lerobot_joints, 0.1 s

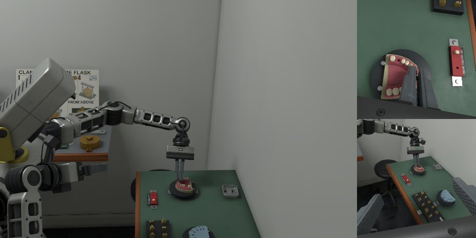R joints 68 40 -12 140 -82 83 2, 296 -68 366, 36 85 -39, 90 -20 38, 110. L joints 86 62 -95 61 -49 82 -92, 501 373 71, 5 -62 -78, -100 -8 0, 5. Torso joints 381. Camera 647 -926 975, -11 89 -44, 99 14 4
{"right_j1.pos": 67.6, "right_j2.pos": 39.7, "right_j3.pos": -11.7, "right_j4.pos": 140.0, "right_j5.pos": -82.3, "right_j6.pos": 83.0, "right_j7.pos": 1.6, "right_grip.pos": 100, "left_j1.pos": 86.2, "left_j2.pos": 62.1, "left_j3.pos": -94.6, "left_j4.pos": 61.0, "left_j5.pos": -48.7, "left_j6.pos": 81.9, "left_j7.pos": -92.4, "left_grip.pos": 4, "t1.pos": 380.8}

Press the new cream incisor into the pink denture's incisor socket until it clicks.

{"right_j1.pos": 67.6, "right_j2.pos": 39.7, "right_j3.pos": -11.7, "right_j4.pos": 140.0, "right_j5.pos": -82.3, "right_j6.pos": 83.0, "right_j7.pos": 1.6, "right_grip.pos": 100, "left_j1.pos": 86.1, "left_j2.pos": 62.1, "left_j3.pos": -94.6, "left_j4.pos": 61.0, "left_j5.pos": -48.7, "left_j6.pos": 81.8, "left_j7.pos": -92.5, "left_grip.pos": 0, "t1.pos": 380.8}
